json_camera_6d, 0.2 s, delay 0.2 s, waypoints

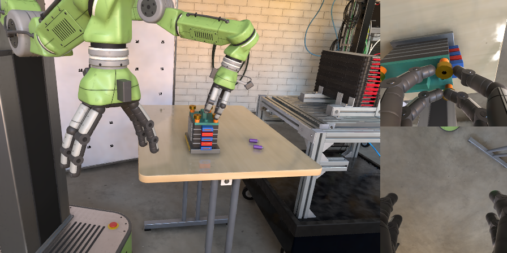R -134 46 493, -5 94 33, 74 -19 65, 126, tips 18 -74 147, 18 74 147, -18 74 147, -18 -74 147. L 71 -48 928, -34 88 33, -5 33 -94, 23, tips 18 20 147, 18 -19 146, -18 -8 143, -18 8 143. Base. Camera 1099, 5 -94 -33
{"right": {"position": [-0.134, 0.046, 0.493], "rotation": [-0.676, -0.278, 0.683, 0.735, -0.188, 0.651], "gripper": 0.126, "thumb": [0.018, -0.074, 0.147], "index": [0.018, 0.074, 0.147], "middle": [-0.018, 0.074, 0.147], "ring": [-0.018, -0.074, 0.147]}, "left": {"position": [0.071, -0.048, 0.928], "rotation": [0.939, 0.335, 0.072, -0.046, 0.330, -0.943], "gripper": 0.023, "thumb": [0.018, 0.020, 0.147], "index": [0.018, -0.019, 0.146], "middle": [-0.018, -0.008, 0.143], "ring": [-0.018, 0.008, 0.143]}, "base": [0.000, 0.000, 0.000]}

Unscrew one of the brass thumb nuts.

{"right": {"position": [-0.134, 0.046, 0.493], "rotation": [-0.682, -0.278, 0.676, 0.729, -0.188, 0.658], "gripper": 0.126, "thumb": [0.018, -0.074, 0.147], "index": [0.018, 0.074, 0.147], "middle": [-0.018, 0.074, 0.147], "ring": [-0.018, -0.074, 0.147]}, "left": {"position": [0.078, -0.051, 0.939], "rotation": [0.509, 0.563, -0.651, -0.834, 0.137, -0.534], "gripper": 0.035, "thumb": [0.018, 0.026, 0.146], "index": [0.018, -0.025, 0.146], "middle": [-0.018, -0.022, 0.145], "ring": [-0.018, 0.022, 0.145]}, "base": [0.000, 0.000, -0.001]}
